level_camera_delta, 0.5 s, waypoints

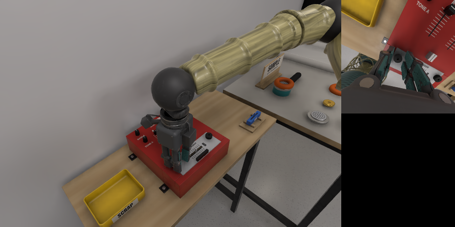R -9 467 350, 0 100 1, 56 -1 83, 30. Camera 564, -4 65 76, 100 6 0

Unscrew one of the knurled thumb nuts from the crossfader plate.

R500502496499580500500
